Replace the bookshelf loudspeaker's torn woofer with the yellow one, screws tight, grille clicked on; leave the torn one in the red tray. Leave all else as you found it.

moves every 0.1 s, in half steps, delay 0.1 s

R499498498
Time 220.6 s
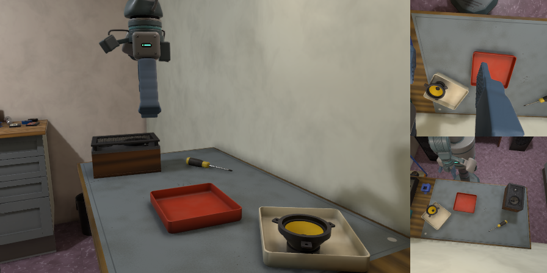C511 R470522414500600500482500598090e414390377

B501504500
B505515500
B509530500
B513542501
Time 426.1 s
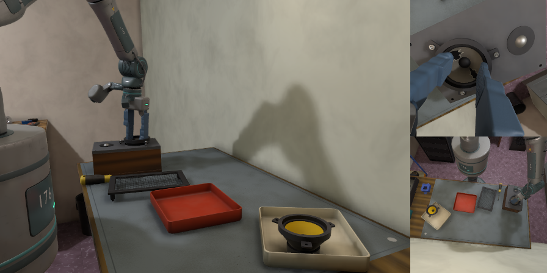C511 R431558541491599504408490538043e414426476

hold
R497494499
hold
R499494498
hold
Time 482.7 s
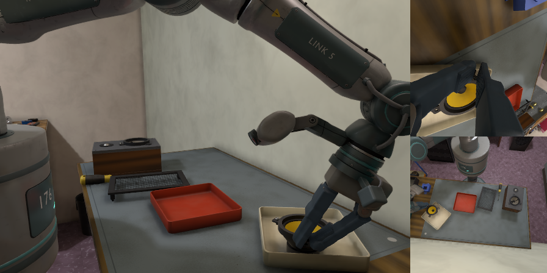C511 R536570375455589510413454519007e485464382

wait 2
R496498501
R496500501
hold
R498500501
R496498501
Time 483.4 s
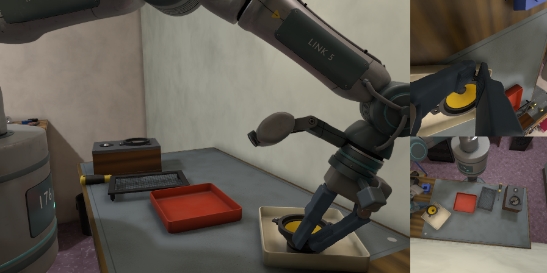C511 R536571375455589510413454519007e485464382

hold
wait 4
R496496501
hold
R498494501
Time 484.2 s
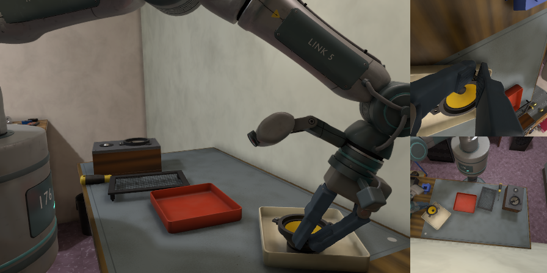C511 R536571375455589510413454519007e485464381

R499492503
hold
R498496501
R500496500
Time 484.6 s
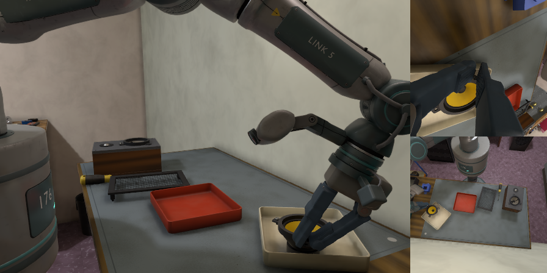C511 R536570375455589510413454519007e484463382

hold
hold
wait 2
R498498501
hold
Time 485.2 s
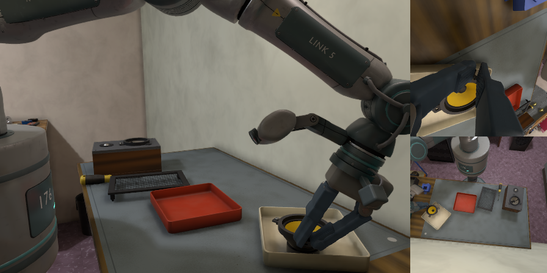C511 R537570375455589510413454519007e485464382

R498500501
hold
R496500501
R496500501
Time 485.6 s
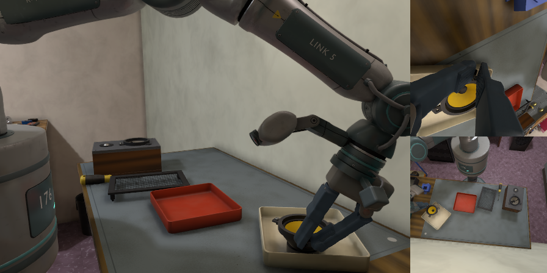C511 R537570375455589510413454519007e485464381

hold
R499500503
R499500503
R498500501
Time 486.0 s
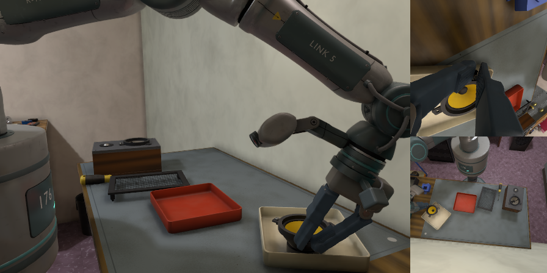C511 R537571375455589510413454519007e485465381

R498500501
R496496501
hold
hold
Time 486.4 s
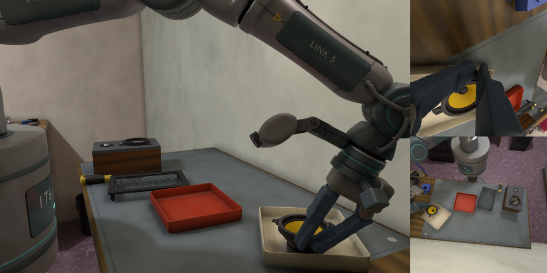C511 R537571375455589510413454519007e485465381

hold
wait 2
R498498501500500500505
hold
hold
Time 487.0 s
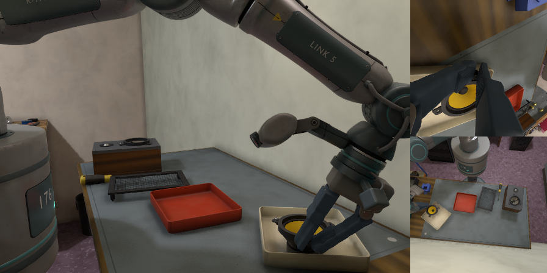C511 R537571375455589510413454519007e485465381

hold
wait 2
R496496501
R496494501
R498492501
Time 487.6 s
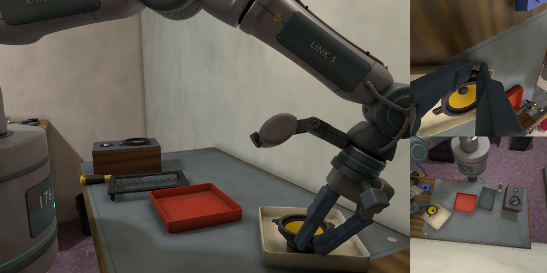C511 R537571375455589510413454519012e485465381

R501490502
R503484501
R504480500
R506478500
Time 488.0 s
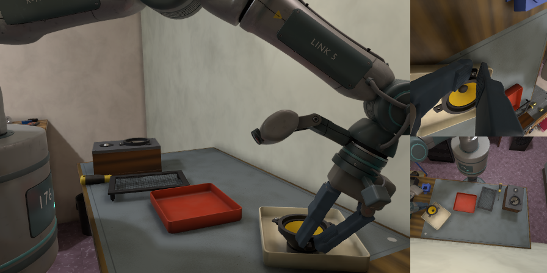C511 R538569375455589510413454519012e485465381

R506480500
R502486499
hold
hold
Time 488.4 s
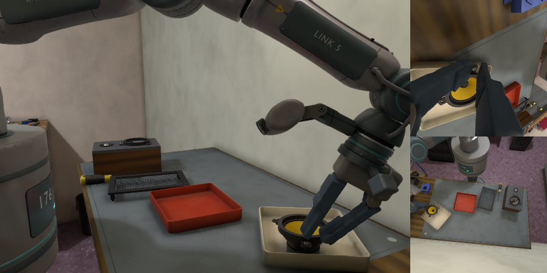C511 R539566374455589510413454519012e485465381

hold
R491484510500504500538
R482472520502510499500
R468468532506520500500
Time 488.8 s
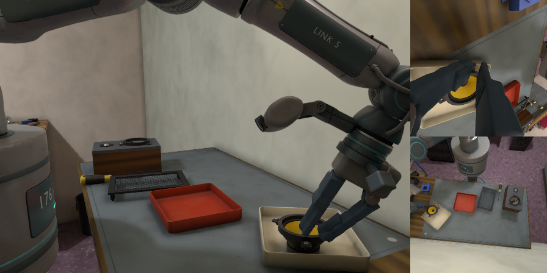C511 R539565375455589511414454520012e484463381

R454472546512530502500
R440478560513542501500
R430484573512550504500
R423486578511554506500
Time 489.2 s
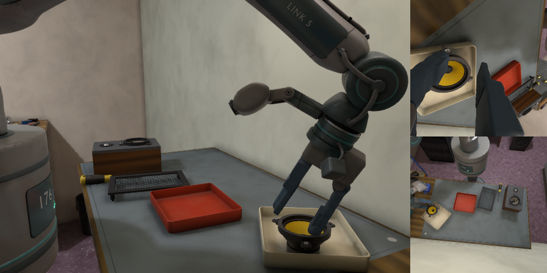C511 R528559386461587529422452539050e480448381

R422488580509556507500
R421490579506558509500
R421494579502558510500
R421496577498556512500
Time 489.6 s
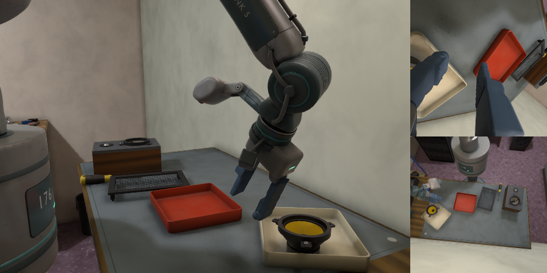C511 R511558403473584547447446565050e472431382

R421496577494554513500
R422498574490550513500
R422498574488546513500
R419498573485542510500
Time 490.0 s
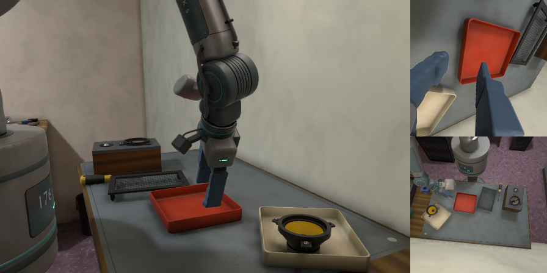C511 R495558420485585551481447583050e464419389

R418500571480536510500
R418500569477528507500
R419502567475518503500
R418502565473506498500
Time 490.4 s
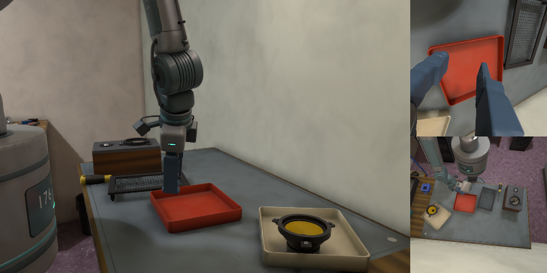C511 R479558433491591541505459591050e455410404

R418502565474496493500
R418502565474486489500
R421502566474478484500
R423502567477472481500
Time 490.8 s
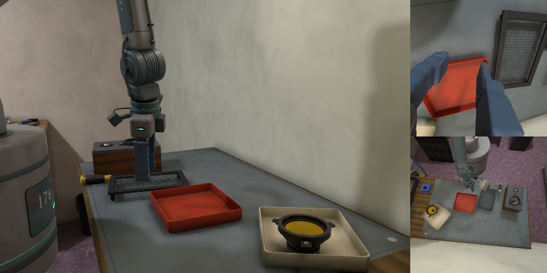C511 R460559449497598519500481598050e443404424

R423502567480470478500
R425500566483470474500
R427498570489470472500
R425500571493470471500
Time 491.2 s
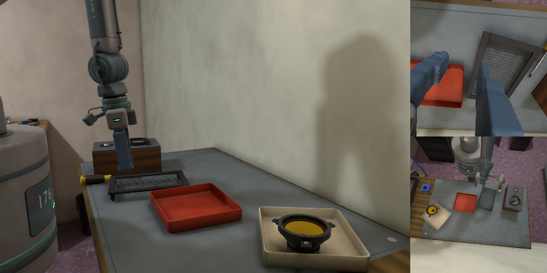C511 R443560465513599504477499597050e426404445

R425502571497472471500
R426502574503478469500
R427504576507484469500
R426506574512492470500
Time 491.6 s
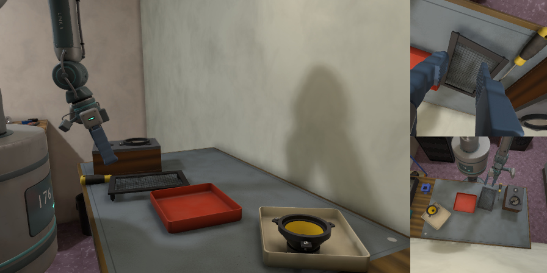C511 R427562481535593507460508591050e404407461

R426506574516500470500
R429506569519508471500
R434506563520512475500
R445506552520512479500
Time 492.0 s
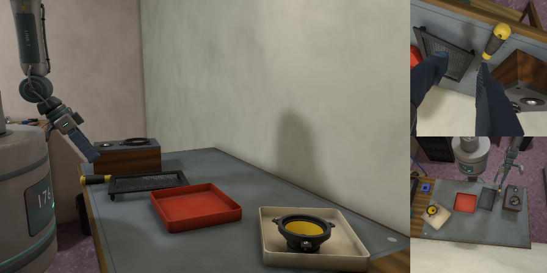C511 R412564497555582515465507593050e379416472

R458504540516510485500
R476502520510506492500
R491498506
hold
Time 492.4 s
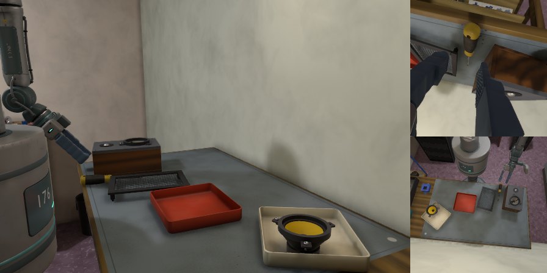C511 R404565504564574518471501596050e366423476

hold
hold
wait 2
R503498497
R504500494
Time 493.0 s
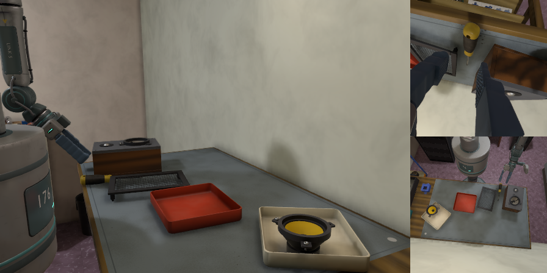C511 R404564504564575519471501596050e366423476

hold
R499498498
hold
hold
R504502499505500485500
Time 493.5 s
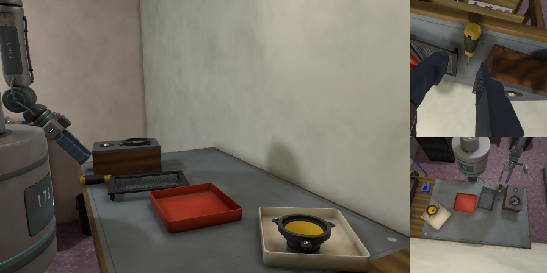C511 R404565504564575519471501596050e366423476

R506506498508500471500
R506510498512498461500
R506508498516496455500
R507510497518496448500
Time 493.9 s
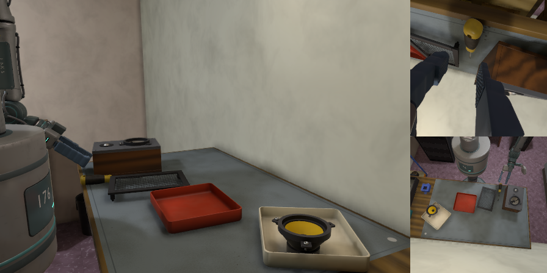C511 R406566504576561523471501596050e358433480

R507510497517496446500
R507514495516498448500
R505516496515498455500
R507522495511498468500
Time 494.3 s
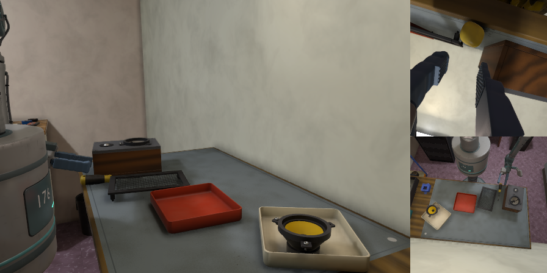C511 R407570504593520530469500595050e345459487

R507526495506498478500
R505528496504498488500
R503528497
R504524494
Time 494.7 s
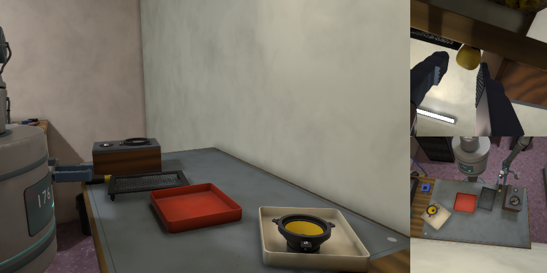C511 R408575503595506532468500595050e343478489

R504518494
R502510495
R502506495
hold
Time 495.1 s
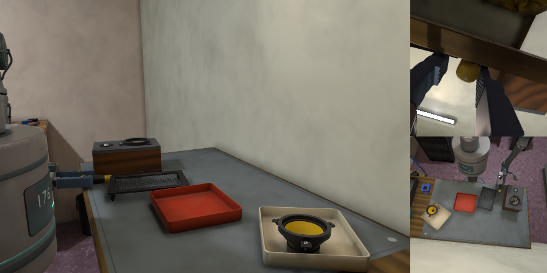C511 R408580502595505532468500595050e343482489

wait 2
R499498498500500500460
R499498498500500500460
R500498500500500500460
R502498499500500500462
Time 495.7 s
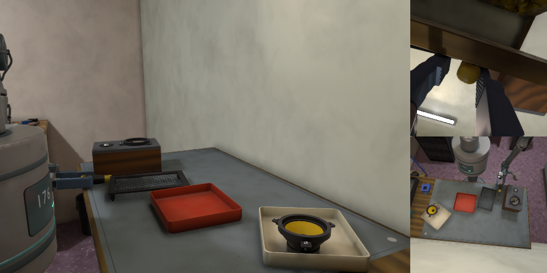C511 R408580502595506532468500595038e343483489

hold
hold
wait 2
R501492497
R501484497
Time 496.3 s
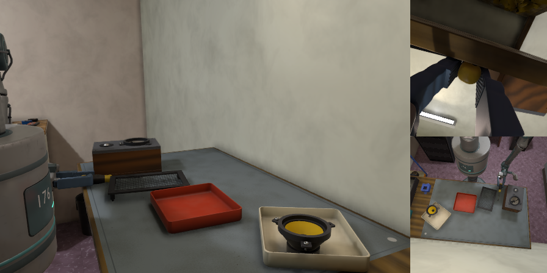C511 R409580502595506532468501595030e343483489

R499472498
R500458500
R500448500
R501444497
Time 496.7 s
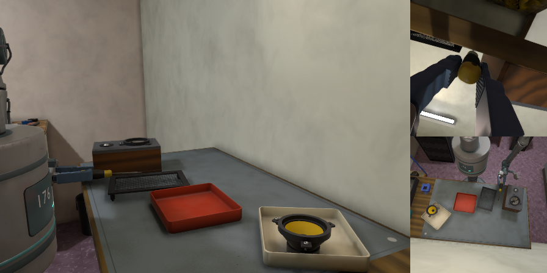C511 R408576502594506532468501595030e343477489

R499448498
R500456500
R502470499
R501486497
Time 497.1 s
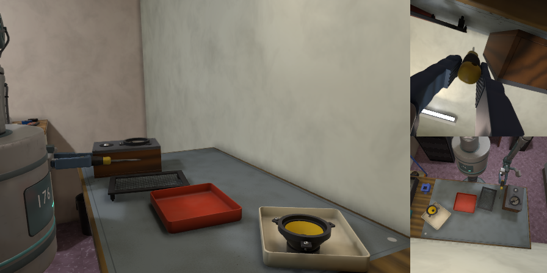C511 R408564503594506532468501595030e344466487

hold
hold
hold
R501474502500498506500
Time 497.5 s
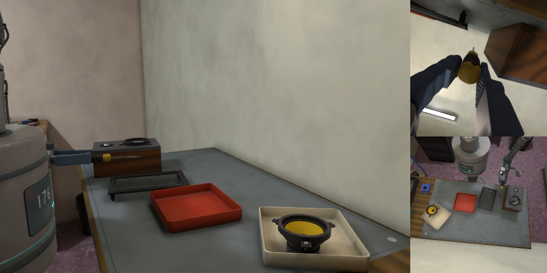C511 R408563502595506532468501595030e344465487

R502448506501494513500
R503428507504492520500
R504416511506492521500
R505404513508492525500
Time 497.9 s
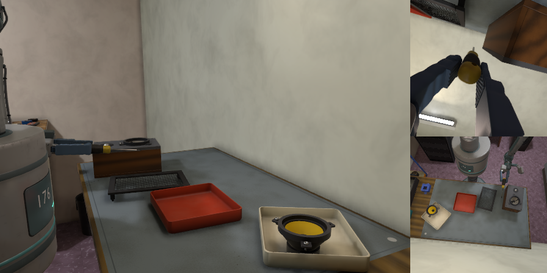C511 R409553504592514536464496593030e346450484

R505400513510490526500
R503398512513490527500
R501398514516490528500
R502402516518488529500
